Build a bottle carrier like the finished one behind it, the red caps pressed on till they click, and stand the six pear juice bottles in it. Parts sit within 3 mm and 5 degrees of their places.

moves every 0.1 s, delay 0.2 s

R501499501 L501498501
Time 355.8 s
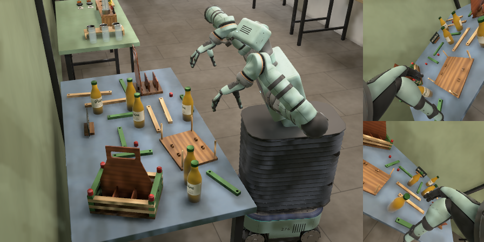C533 R523691657500600500400500493081t513490603i518589604m503590605e539657733 L541692566500600500600500507081t513510603i518411604m503410605e614692537

hold
R502500500499500499500
R504501499497500496500e497503502
R506503498495499493500e497504504
R509505497492499490500e495507506
R511506495490500487500e494509507
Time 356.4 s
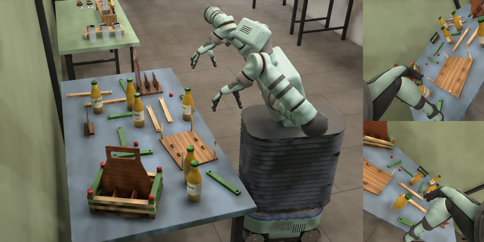C533 R524692656504600497400504493081t513490603i518589604m503590605e539658733 L541692566500600500600500507081t513510603i518411604m503410605e614692537

R514505494488501484500e494509508
R518504492486501481500e493510509
R521501490484502478500e492512511
R524497489482504473500e492514512
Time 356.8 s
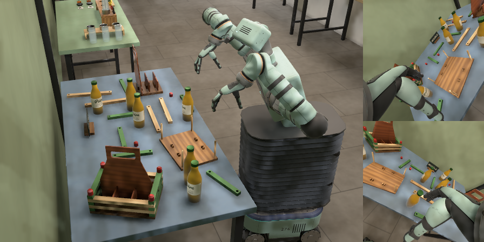C533 R530695653525595481403524491081t513490603i518589604m503590605e537660737 L540692566500600500600500507081t513510603i518411604m503410605e614692537

R526492488479506469500e492516514
R525484488478509465500e492517516
R524474489478512460500e493517516
R520465491477514455500e494519518
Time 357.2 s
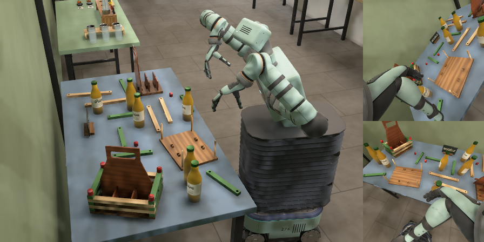C533 R541692646557568454420558486081t513490603i518589604m503590605e534666742 L541692566500600500600500507081t513510603i518411604m503410605e614692537

R512456493477516451500e494521519
R500449497478518446500e495522520
R487445502480520441500e496522519
R473445508482520437500e497524521
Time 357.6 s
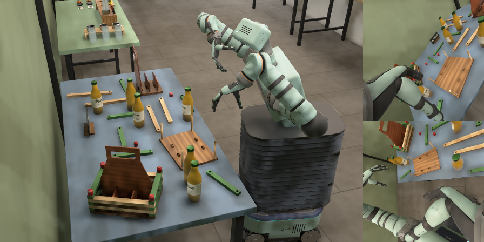C533 R548674641568501427469591473081t513490603i518589604m503590605e532673750 L541692566500600500600500507081t513510603i518411604m503410605e614692537

R458449515483520435500e500522522
R444459522484520432500e502522521
R433473528486520429500
R426490533487519427500
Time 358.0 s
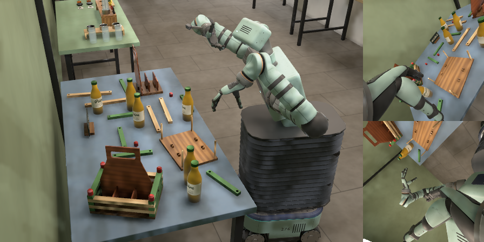C533 R532649645510439422542574448081t513490603i518589604m503590605e532681759 L541692566500600500600500507081t513510603i518411604m503410605e615692537

R426507538487518427500
R430524543487518427500
R438537549487518429500e511517522
R449545557486520431500e513519523
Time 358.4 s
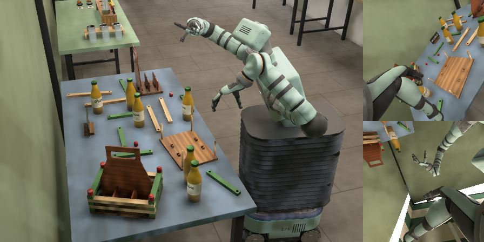C533 R497649660428463442564495424081t513490603i518589604m503590605e534689768 L540692566500600500600500507081t513510603i518411604m503410605e614692537

R462549565486524434500e518513524
R477546573487527439500e525505526
R492540576488528446500e528503525
R506532575490528453500e529501523
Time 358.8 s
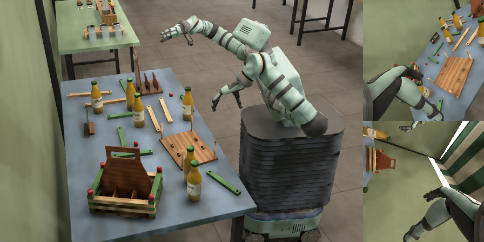C533 R476672687414541469500439420081t513490603i518589604m503590605e541695779 L540692566500600500600500507081t513510603i518411604m503410605e614692537

R517525571492528459500e531496520
R526518564494527465500e530493516
R531512557496525470500e528493513
R534507550498522474500e526492510
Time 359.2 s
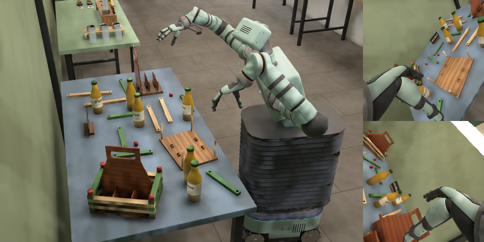C533 R481687719450586487432452444081t513490603i518589604m503590605e555694790 L541692566500600500600500507081t513510603i518411604m503410605e614692537

R535504543499520478500e523492507
R533502536500518482500e519494505
R530500530502515485500e515494503
R527498524502512488500e513494502
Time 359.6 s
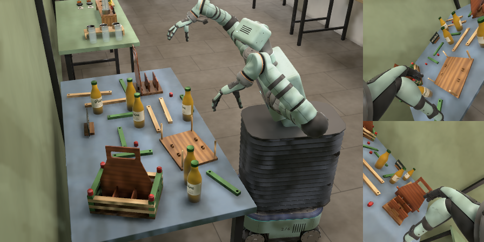C533 R496691739481598495406480472081t513490603i518589604m503590605e568691795 L541692566500600500600500507081t513510603i518411604m503410605e614692537

R522497519502510491500
R518497515502508493500
R513498510501506495500
R508499506
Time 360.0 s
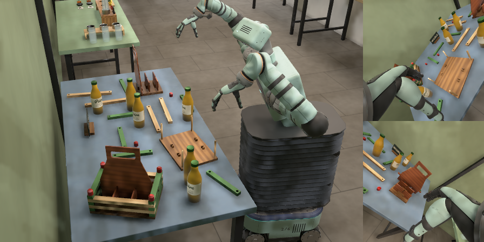C533 R507691749497600499401496489081t513490603i518589604m503590605e576687796 L541691567500600500600500507081t513510603i518411604m503410605e614692537

R504499502501501499500
hold
hold
hold
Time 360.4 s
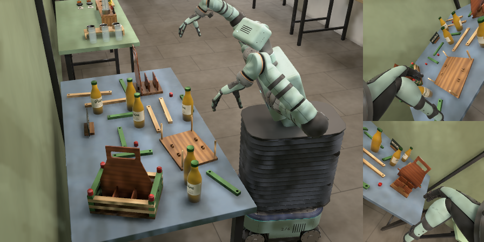C533 R510691751500600500400500493081t513490603i518589604m503590605e579686796 L541692566500600500600500507081t513510603i518411604m503410605e614692537

hold
R502498501
R502497501
hold
hold
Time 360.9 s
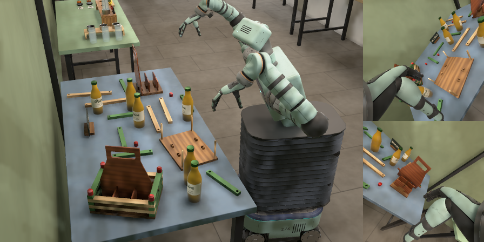C533 R510691751500600500400500493081t513490603i518589604m503590605e578686796 L541692566500600500600500507081t513510603i518411604m503410605e614692537

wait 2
L501499501
L500500501
L499501501501501500500e495503499
L498502502e493506498
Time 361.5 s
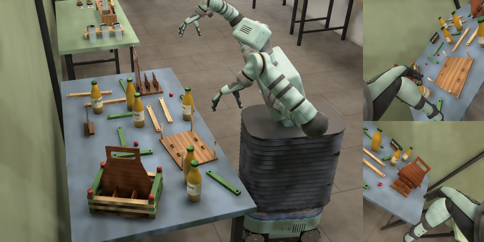C533 R510690751500600500400500493081t513490603i518589604m503590605e578686796 L540692567500600500600500507081t513510603i518411604m503410605e614692537

L496503503502501500500e492504499
L495504504502501500500e491504499
L494504504502502500500e490506498
L493504505502502500500e488505499
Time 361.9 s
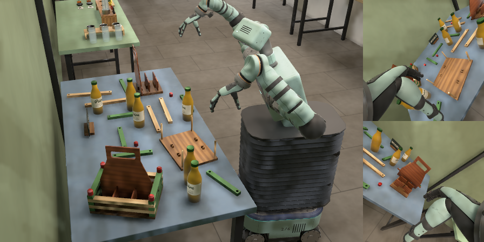C533 R510690751500600500400500493081t513490603i518589604m503590605e578687796 L539694568501600502600499506081t513510603i518411604m503410605e612694537

L492504507502502499500e487504499
L491504508501502499500e486504499
L491503508501502500500e486502500
L491502509500502500500e486502500
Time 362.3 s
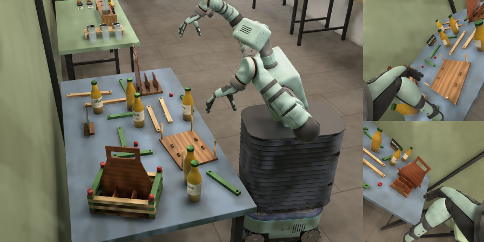C533 R510690751500600500400500493081t513490603i518589604m503590605e578687796 L535696570502600505600498503081t513510603i518411604m503410605e608696536

L491501509500502500500e485500501
L490500509500502500500e486497502
L490499509499501500500e487495502
L492497508499501500500e486494503
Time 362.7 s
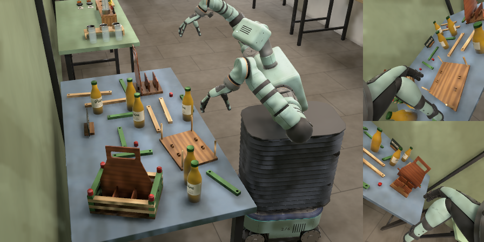C533 R510690751500600500400500493081t513490603i518589604m503590605e578687796 L530698574502600505600498500081t513510603i518411604m503410605e602697536

L493496507499500500500e489493503
L493495505498500501500e491492503
L494494504498499501500e493492503
L496494503e495492503
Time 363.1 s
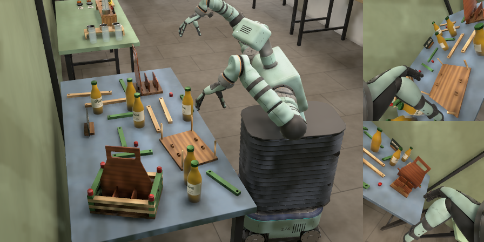C533 R510690751500600500400500493081t513490603i518589604m503590605e578687796 L526697577503600503600497499081t513510603i518411604m503410605e596695537

L497494501499499501500e496492503
L497492500498498501500e498492502
L499493499499497501500e498493502
L500494498e500496501
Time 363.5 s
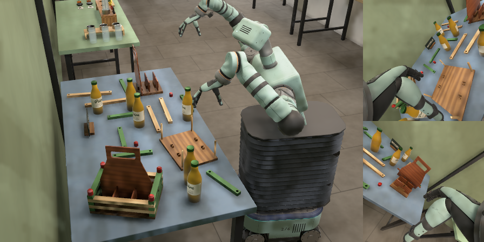C533 R510690751500600500400500493081t513490603i518589604m503590605e578686796 L523694578502600500600498501081t513510603i518411604m503410605e594691538

L500494498500498501500e499497501
L500495498500498501500e498498501
L500495498500498501500e498498501
L501495498500498501500e499499500
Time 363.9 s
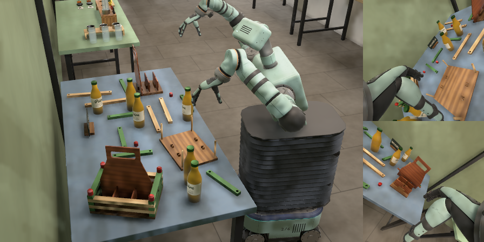C533 R510690751500600500400500493081t513490603i518589604m503590605e578686796 L522692577501600500600499504081t513510603i518411604m503410605e595688539

L502496498e498500500
L502497498e498500500
L501498499500499500500e498501500
hold
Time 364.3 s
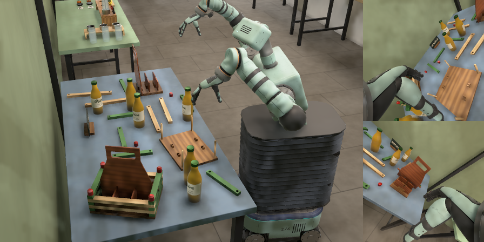C533 R510690751500600500400500493081t513490603i518589604m503590605e578686796 L522691576500600500600500507081t513510603i518411604m503410605e595687540

hold
hold
hold
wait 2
L502498500
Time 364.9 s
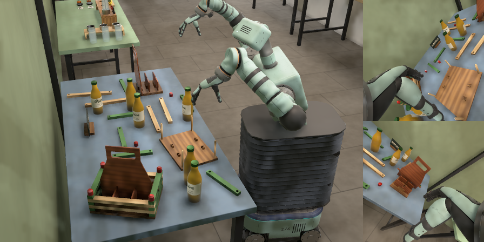C533 R510690751500600500400500493081t513490603i518589604m503590605e578686796 L522691576500600500600500507081t513510603i518411604m503410605e595687540

L502497500
hold
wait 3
Le494506498
Le487511498
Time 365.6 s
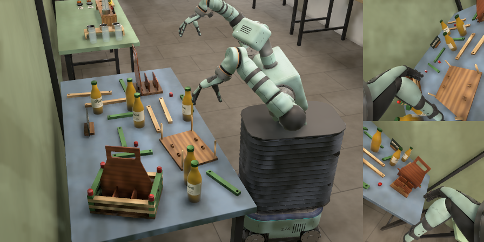C533 R510690751500600500400500493081t513490603i518589604m503590605e578686796 L522690576500600500600500507081t513510603i518411604m503410605e595687540

Le480517497
Le474521498
Le472523499
L502500500e472522501
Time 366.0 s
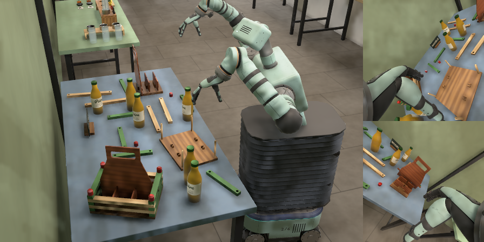C533 R510690751500600500400500493081t513490603i518589604m503590605e578686796 L522690576500600500600500507081t513510603i518411604m503410605e591690539

Le481514502
hold
hold
hold
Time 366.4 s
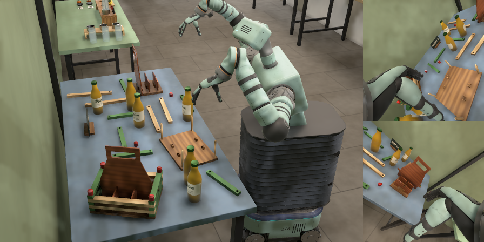C533 R510690751500600500400500493081t513490603i518589604m503590605e578686796 L523690576500600500600500507081t513510603i518411604m503410605e581698539

hold
L500492494500499500500t500497501i500503501m500504500
L497487486500498500500t500491501i500509501m500509500e506491500
L495486473500496500500t500488501i500511501m500512500e513489499
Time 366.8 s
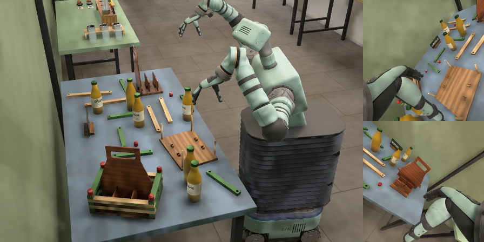C533 R510690751500600500400500493081t513490603i518589604m503590605e578687796 L523690576500600500600500507081t513510603i518411604m503410605e581698539

L493488462500495501500t500488500i500512500m500512500
R502499500 L491492454500494501500t500489500i500511500m500512500
L489494449499493500500t500495500i500501500m500504500
L491495448499493500500t500491500i500505500m500504500
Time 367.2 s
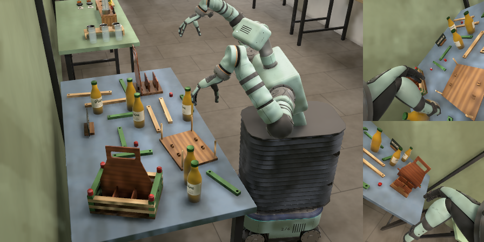C533 R510690751500600500400500493081t513490603i518589604m503590605e578687796 L520685565500600501599500512064t513499605i518423606m504422605e585695539

L495496448499493500500t500498500i500501500m500502500
L500496447499493500500t500496500i500504500m500505500
L504496447499493501500t500499500i500501500m500501500
L509496448499493501500t500488498i500508499m500504499
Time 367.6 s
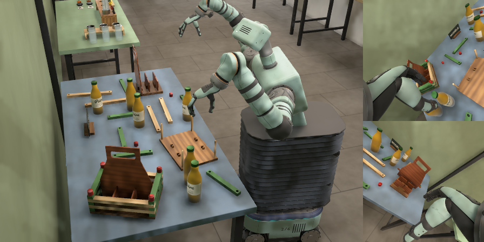C533 R510690751500600500400500493081t513490603i518589604m503590605e578686796 L516683543500600501597499522049t513490605i518429606m504429605e584696539

L514496449498493500500t500499500i500501500m500501500e494501501
L520495451498493500500t500495500i500504500m500503500e498498501
L524496454499493500500t500505500i500499500m500500501e505492500
L525497457499493500500
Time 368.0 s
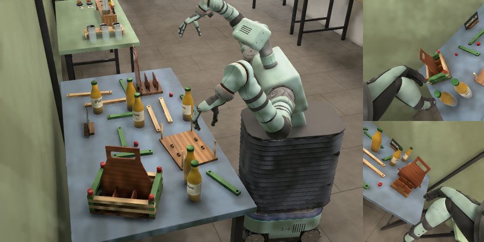C533 R510690751500600500400500493081t513490603i518589604m503590605e578686796 L519682520500600501595500532039t513484604i518434605m504432605e583696539

L524497461498494500500t500504500m500499500
L521500466499495500500
L518503471499495500500
L514506478499496500500
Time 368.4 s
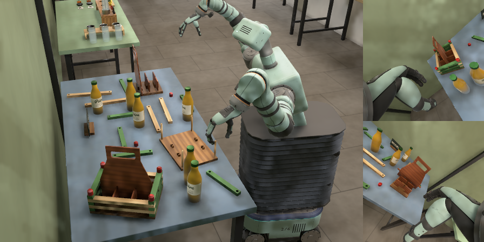C533 R510690751500600500400500493081t513490603i518589604m503590605e578686796 L529681501500600501591500541043t513488604i518433605m504432606e585693539

L510508486499497500500
L506506493
hold
hold
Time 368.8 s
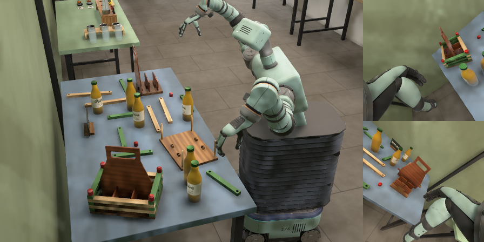C533 R510690751500600500400500493081t513490603i518589604m503590605e578687796 L535684490499600501589500546044t513489604i518433605m504432605e587692539

hold
hold
hold
L502499502
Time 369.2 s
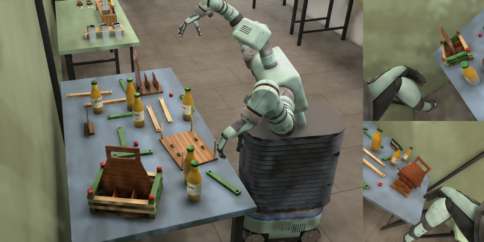C533 R510690751500600500400500493081t513490603i518589604m503590605e578687796 L535685490499600500589500546044t513489604i518433605m504432605e588693539

hold
hold
hold
R502496501 L502495502
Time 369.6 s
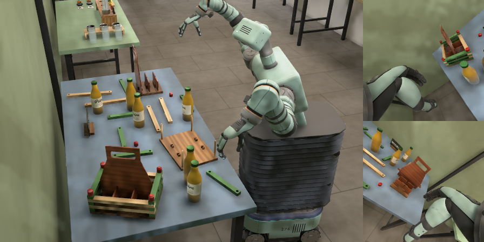C533 R510690751500600500400500493081t513490603i518589604m503590605e578687796 L535685490500600500589500546044t513489604i518433605m504432605e588693539

R503488501500500501500e499493500 L503488502e505489500
R504480501e502483501 L504480501e511478500
R506473501500500501500e501476501 L506472501499500501500e510471501
R504471501e494479499 L505470501500500501500e502471503
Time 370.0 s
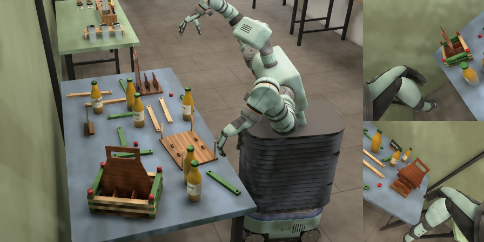C533 R510687751499600500400499493081t513490603i518589604m503590605e578686796 L535682490500600500589500546044t513489604i518433605m504432605e589691539

R500473501e493480498 L501473501e498471504
R498479501e497481499 L497478501e498476503
R499481501e500480499 L498480501e501478502
R500481500e502478499 L500480501e502478502
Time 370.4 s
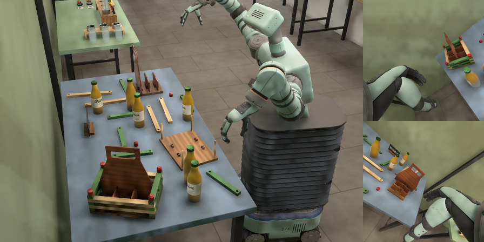C533 R512675751499600500400499493081t513490603i518589604m503590605e578675796 L537670490499600500589501546044t513489604i518433605m504432605e592677540

R501481500e501479499 L501481501e500479502
R500483500e500480499 L499483501e499480502
R498488501500500499500e502480500 L498487501499500499500e502483501
R498496501e502486500 L498495501e503491499
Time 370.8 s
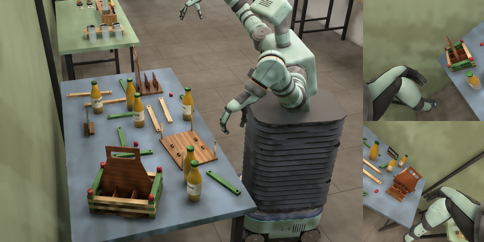C533 R511667751499600500400499493081t513490603i518589604m503590605e579665796 L536662490498600500589501546044t513489604i518433605m504432605e592667541

R499500501 L499499500
hold
hold
L502497502500500500500
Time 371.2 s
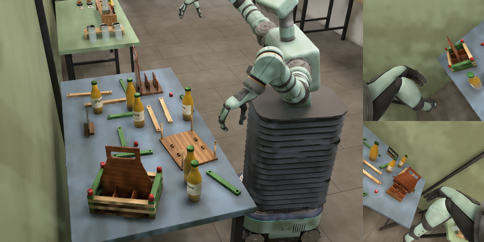C533 R510666751500600500400500493081t513490603i518589604m503590605e580660796 L535661490500600500589500546044t513489604i518433605m504432605e593663541

L503497502
B502496502
B506486506
B511475512
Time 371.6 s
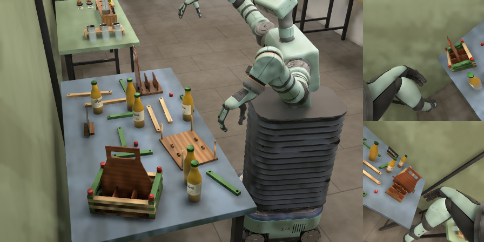C533 R510665751500600500400500493081t513490603i518589604m503590605e580660796 L535660490500600500589500546044t513489604i518433605m504432605e594663541

B516465517
R498502507 B520456521
B523449524
B525444526
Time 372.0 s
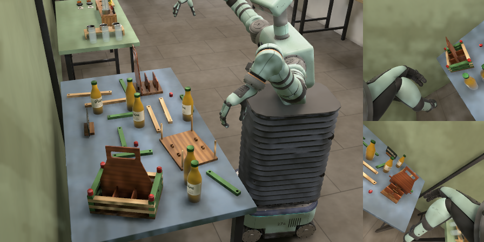C533 R500665757500600501401500489081t513490603i518589604m503590605e571660804 L536661497500600500587500550044t513489604i518433605m504432605e593663549

B526442527
B527443527
B526446525
B523450523
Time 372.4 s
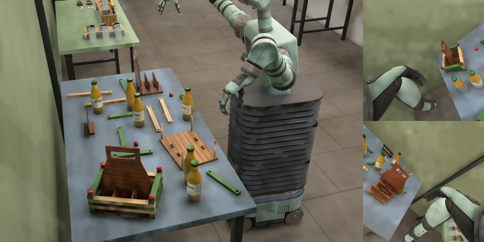C533 R481666770500600500402500481081t513490603i518589604m503590605e548660821 L537660514500600500582500557044t513489604i518433605m504432605e590663569

B519456521
B516464517
B511475512
B506486506
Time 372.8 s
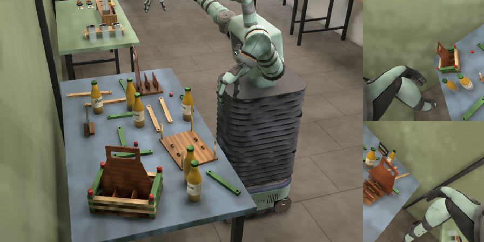C533 R461666781500600500404500474081t513490603i518589604m503590605e522659838 L536660530500600499578500563044t513489604i518433605m504432605e584663590

hold
hold
hold
hold
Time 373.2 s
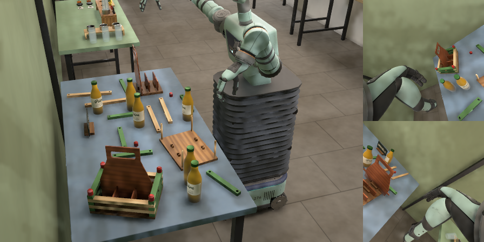C533 R458666782500600500404500472081t513490603i518589604m503590605e518659840 L536660532500600499577500564044t513489604i518433605m504432605e583663593

hold
hold
hold
hold
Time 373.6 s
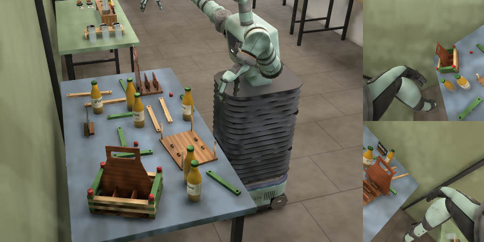C533 R458666782500600500404500473081t513490603i518589604m503590605e518660840 L536660531500600500577500563044t513489604i518433605m504432605e583663593

hold
L501505502
L500514503
L501526502
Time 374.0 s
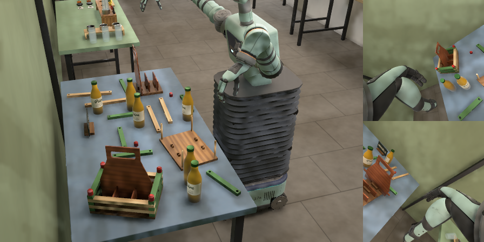C533 R458665781500600500404500473081t513490603i518589604m503590605e518659840 L536661531500600500577500563044t513489604i518433605m504432605e583663593

L501537502
L502545502e526528496
Re498501499 L502551502e518538496
L502554501
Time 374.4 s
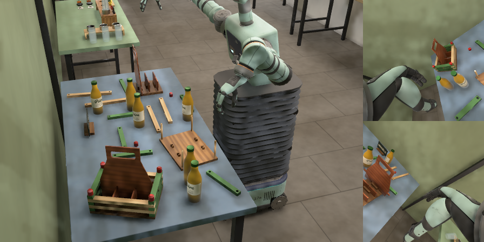C533 R458665782500600500404500472081t513490603i518589604m503590605e518659840 L536674532500600499577501563044t513489604i518433605m504432605e593670592

L502553501
L502551501
L502551501
L501551501
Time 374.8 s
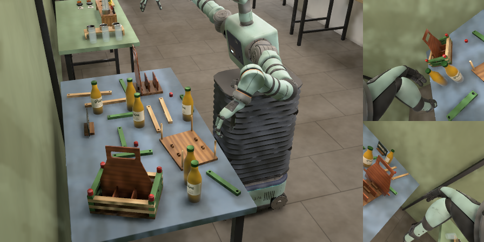C533 R458665781500600500404500473081t513490603i518589604m503590605e518660840 L536698532500600499577501563044t513489604i518433605m504432605e600687591

L501551501
L500548502
L500545501e499528508
L501539501e498525508
